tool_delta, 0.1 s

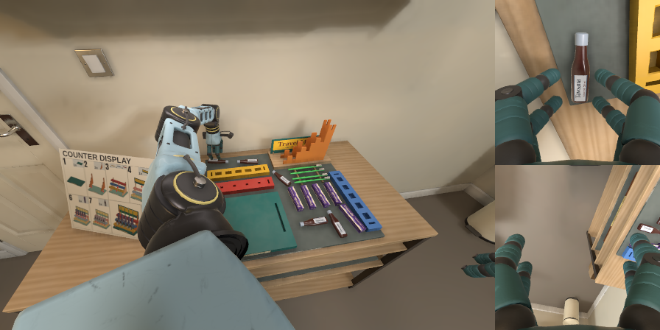R 390 301 38, 0 100 0, -45 0 89, 112, tips 19 -66 131, 19 66 131, -19 66 131, -19 -66 131. L -155 564 683, 0 100 0, -7 0 -100, 37, tips 19 26 131, 19 -27 131, -19 -27 131, -19 27 131. Base. Head 63 43. Camera 631, 0 68 73, 100 0 0

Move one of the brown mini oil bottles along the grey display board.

R500500500500500500500 L501502509500500501501t500500500i500500500m500500499r500500500 B500500500
